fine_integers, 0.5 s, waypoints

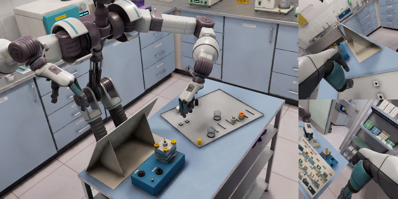R 447 -499 464, -1 1 -100, 94 35 0, 119, tips 21 -14 152, 30 130 154, 6 130 155. L 578 79 141, 0 0 -100, -3 100 0, 17, tips 21 -32 153, 23 -84 155, 8 -55 93. Base. Camera 1390 -997 1075, -60 60 -53, 74 67 -8
44737,-49896,46442,-17855,-25725,-86,11900,2133,-1359,15191,2993,12961,15359,577,13029,15451,57810,7908,14075,508,-31377,49,1704,2078,-3217,15272,2278,-8443,15475,830,-5480,9319,0,0,0

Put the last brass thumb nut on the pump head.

44722,-49887,46470,-17859,-25729,-56,11900,2124,-1353,15192,2996,12954,15362,572,13023,15453,46687,22992,9250,6197,-30797,12,1727,2092,-3193,15275,2265,-8472,15473,825,-5472,9321,-1,15,0
